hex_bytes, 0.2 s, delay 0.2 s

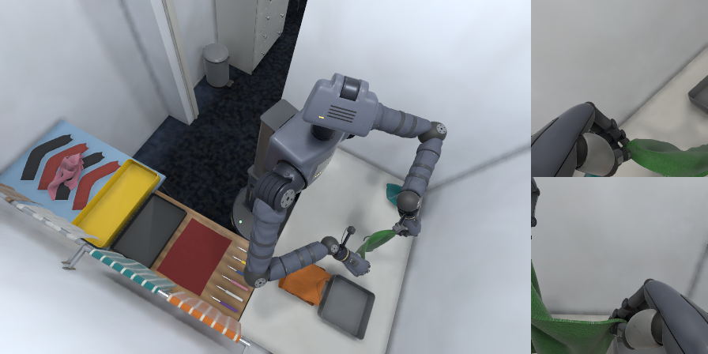R 558 1036 41, 64 77 3, 55 -42 -72, 0, tips 15 42 124, 22 50 126, 3 49 126, -13 47 121, -28 49 109. L 677 942 165, 0 100 0, -82 0 58, 0, tips 17 -37 124, 22 -52 126, 4 -48 126, -13 -47 122, -28 -49 110. Base. Camera 2085, 11 92 38, 99 -12 0

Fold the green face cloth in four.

7F48137E38347DA7A0FFF8008008008008008008008008008008008008008008007F07FC8188067F5849FFF800800800800800800800800800800800800800800800800800800
